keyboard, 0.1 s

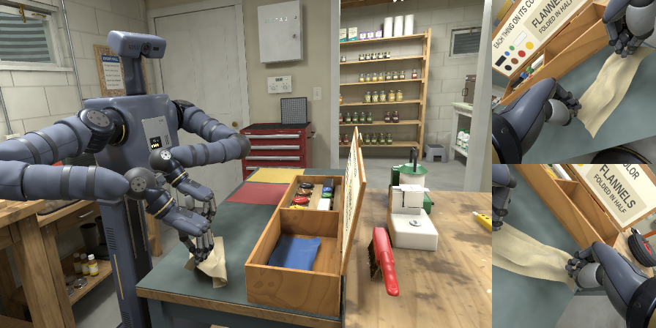R -144 387 666, 1 100 1, 100 -1 3, 0, tips 17 47 121, 27 54 125, 4 53 124, -12 49 121, -28 51 109. L -155 385 841, 5 100 -2, -97 5 22, 0, tips 11 -45 121, 22 -48 125, 3 -52 126, -13 -51 122, -28 -53 109. Base. Camera 432, -2 25 97, 100 7 0

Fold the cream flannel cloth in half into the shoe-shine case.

L> a1 f1 q1 thumb -1 4 1 index 1 -3 2 middle -1 -4 1 ring 0 -3 0 little 0 -3 0
